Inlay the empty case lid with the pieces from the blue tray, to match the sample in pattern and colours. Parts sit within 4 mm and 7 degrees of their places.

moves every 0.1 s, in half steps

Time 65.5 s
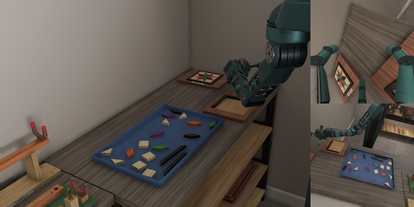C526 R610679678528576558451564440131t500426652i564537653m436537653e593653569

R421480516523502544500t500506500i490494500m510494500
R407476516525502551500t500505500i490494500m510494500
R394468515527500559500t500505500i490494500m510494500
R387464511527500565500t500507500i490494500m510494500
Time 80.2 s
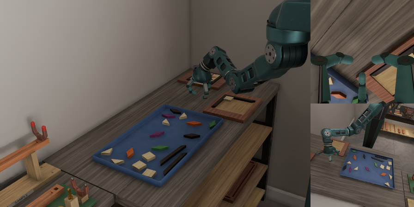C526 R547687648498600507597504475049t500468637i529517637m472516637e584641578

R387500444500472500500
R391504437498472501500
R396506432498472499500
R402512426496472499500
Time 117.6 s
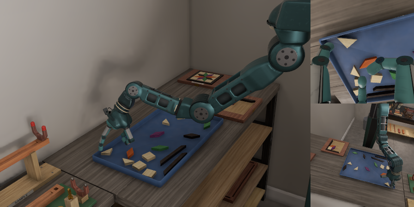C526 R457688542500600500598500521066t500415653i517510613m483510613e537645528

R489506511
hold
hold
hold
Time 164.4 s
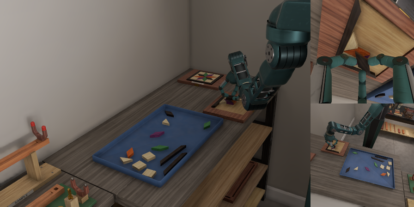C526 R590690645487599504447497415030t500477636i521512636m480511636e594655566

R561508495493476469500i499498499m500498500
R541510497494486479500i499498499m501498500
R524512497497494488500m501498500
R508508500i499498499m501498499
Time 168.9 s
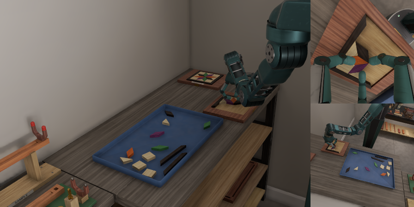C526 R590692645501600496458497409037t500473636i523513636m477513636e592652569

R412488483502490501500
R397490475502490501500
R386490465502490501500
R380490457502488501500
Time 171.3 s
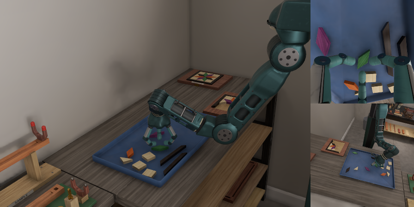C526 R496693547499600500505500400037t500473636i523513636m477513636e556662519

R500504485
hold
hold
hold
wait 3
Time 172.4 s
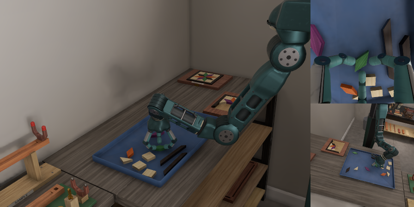C526 R496697546500600500506500400037t500473636i523513636m477513636e557663519

R500510500
R500504500
hold
R500500500
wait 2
Rt500506500i496498500m504498500
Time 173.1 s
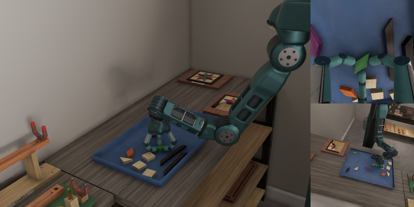C526 R496698546500600500506500400037t500473636i523513636m477513636e558663518

hold
Rm504498500
Rt500499500i499500500m501500500
Rt500500499i498499498m502499498
R498502501
Rt500502499i498499499m502499499
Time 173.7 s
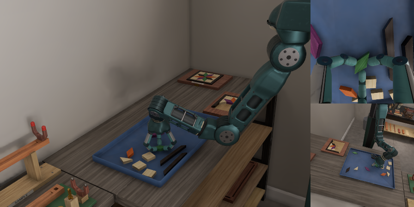C526 R496698546500600500506500400031t500476636i520512636m480512636e558663518

R500500500
R500498500
R500486500
R501472504
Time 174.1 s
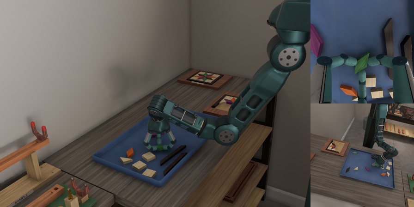C526 R496697546500600500506500400030t500476636i520512636m480512636e557663519

R504464522498502501500
R508466543
R516478572498504499500
R525490597498504499500
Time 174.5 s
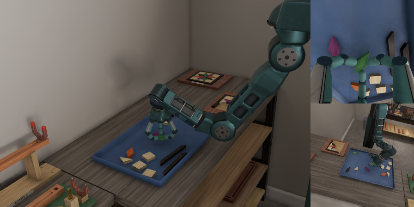C526 R498691557500600499503499400030t500476636i520512636m480512636e556661523

R536498613498506499500
R544498621498506501500
R554498618498506501500
R561498614500506500500
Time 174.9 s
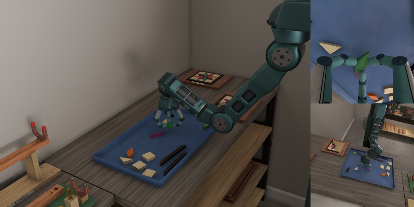C526 R508690582500600496499496400030t500476636i520512636m480512636e559660535

R566498610500506500500
R573498606500506500500
R580500602502506499500
R586500599502506499500
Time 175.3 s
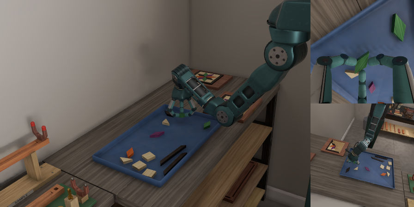C526 R524690605500600496495496400030t500476636i520512636m480512636e565659545

R592500593502508501500
R597500587502508501500
R601500580502508499500
R604500575504508499500
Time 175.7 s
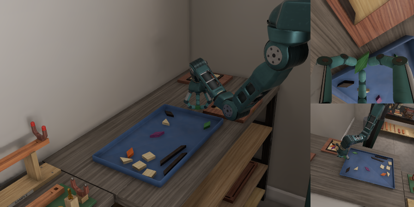C526 R545690623500600497489497401030t500476636i520512636m480512636e573658554

R608502567504508499500
R611504562504508499500
R604502552504508499500
R595502542502506499500
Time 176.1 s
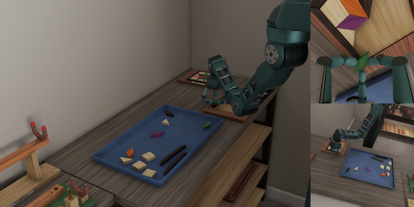C526 R565691634500600499484499401030t500476636i520512636m480512636e583658560

R579502532502504499500
R562504522502504499500
R541508513502504499500
R524512506
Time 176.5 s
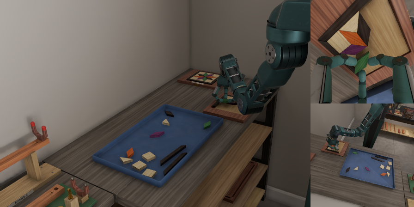C526 R580692639500600500481500402030t500476636i520512636m480512636e589657562

hold
hold
R500500500
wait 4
R500502500498500499500
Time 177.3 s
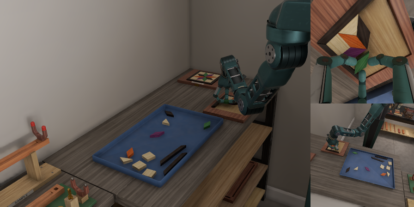C526 R581693640500600500481500402030t500476636i520512636m480512636e590658562

R500504500
R500504500498502501500
R500506500
R500508500
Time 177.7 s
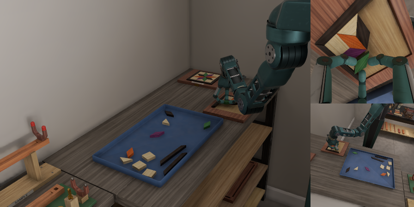C526 R581694639500600498480498402030t500476636i520512636m480512636e590657562

R500510500
R499508504
R500504506
R500502506
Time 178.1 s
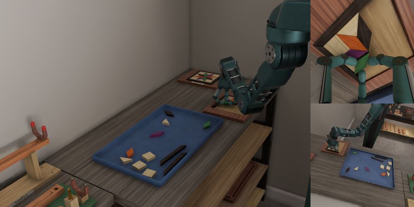C526 R581696640500600498480498402030t500477636i520512636m480512636e590657562

hold
hold
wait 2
Rt500501500i500499500m500499500
Rt500499500
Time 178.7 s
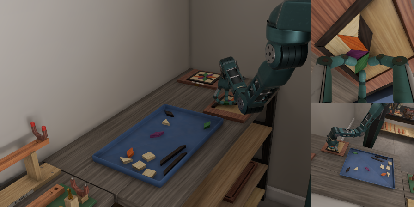C526 R581696641500600499480499402030t500477636i520512636m480512636e590657562

Ri501501500m499501500
Rt500498500i502501500m498501500
Rt500497500i503502500m497502500
Rt500496500i503502500m497502500
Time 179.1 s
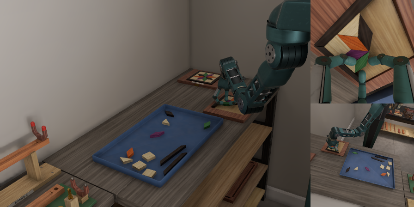C526 R581696641500600498480498402035t500475635i522513636m478513636e590657562

Rt500491501i506504500m494504500
Rt500491502
Rt500492502
Rt500494502
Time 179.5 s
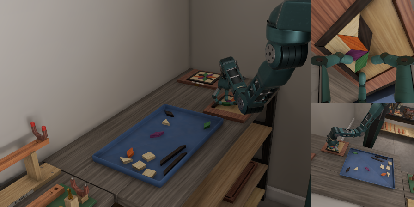C526 R581696641500600499480499402048t500466636i528516636m472516637e590657562

R500500500
R500496500t500497502
R500496500
Rt500500501
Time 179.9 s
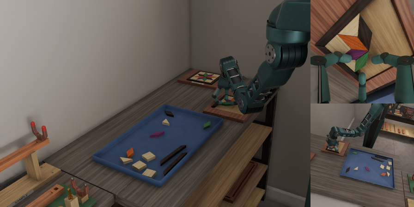C526 R581695640500600498480498402051t500463638i528516636m472516637e590657562

Rt500503499
Rt500503499
Rt500503499
R500494500
R500482500e499480502
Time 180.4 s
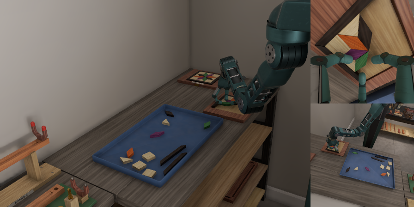C526 R581695640500600498480498402049t500467637i528516636m472516637e590657563

R500464500e500462500
R500452500e499452502
R500450500e499454502
R500450500e499456502
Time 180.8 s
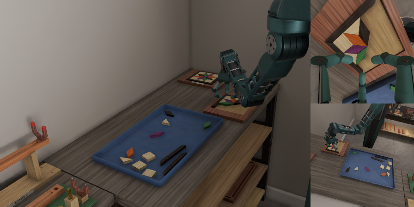C526 R581685641500600498480498402049t500467637i528516636m472516637e590648563

R500460500e500458500
R500478500e499468498
hold
hold
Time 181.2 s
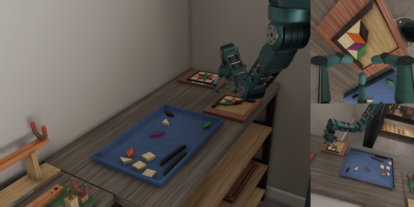C526 R581680641500600498480498402049t500467637i528516636m472516637e590642563

hold
hold
hold
R485496498
R470496496499500502500
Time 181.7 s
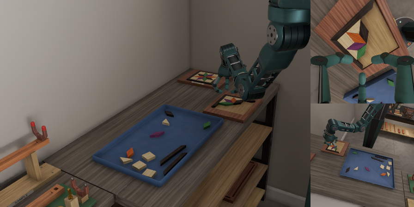C526 R580680641500600498480498402049t500467637i528516636m472516637e589642563

R450498491497500503500
R434498487497500505500
R415500480495500505500
R403500471493500506500
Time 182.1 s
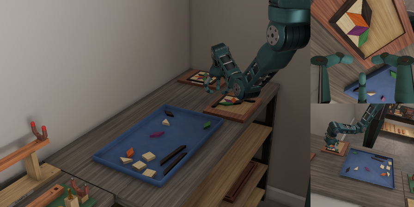C526 R566679638497600496480495402049t500467637i528516636m472516637e584641563

R390502464493502506500
R386502455493502506500
R384504447493502506500
R386504442493504506500
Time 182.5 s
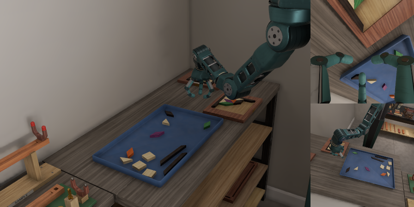C526 R545680630493599492479490403049t500467637i528516636m472516637e573639561

R389506436493504504500
R393506430493504504500
R396508425493504504500
R401508422494504502500
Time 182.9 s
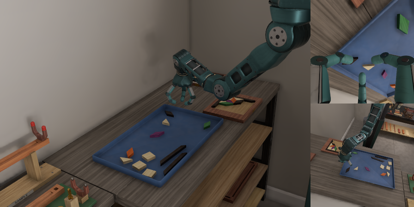C526 R522681616490599487476485404049t500467637i528516636m472516637e563637556

R405506414494504500500
R410508409
R415510405496504499500
R421510402498504499500
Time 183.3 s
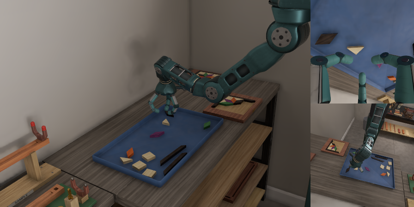C526 R499683595490598484473481405049t500467637i528516636m472516637e552635548

R425510396498506499500
R432512392499506496500
R440512388501504496500
R445512385503504495500
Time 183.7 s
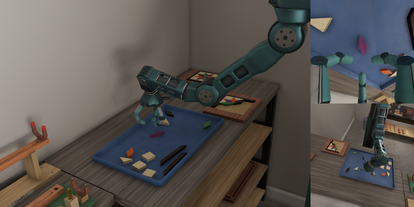C526 R485686572492598484469482407049t500467637i528516636m472516637e544633538

R452514381503504495500
R460514378505504495500
R468516378507504496500
R476514378509504495500
